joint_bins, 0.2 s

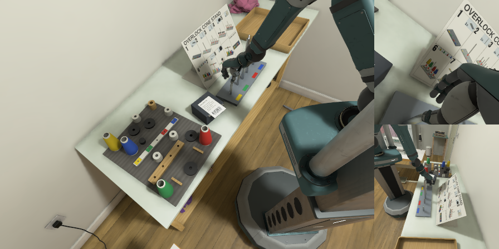R joints -33 40 118 -15 0, 488 302 913, -1 -1 -100, 83 55 -1, 26, tips 15 26 125, 21 67 125, 4 67 125. Torso joints 718. Base. Camera -231 465 1636, 55 7 -83, -5 -99 -11

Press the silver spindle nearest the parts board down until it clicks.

128 126 129 129 128 74 128 128 128 128 128 128 128 128 128 128 128 128 128
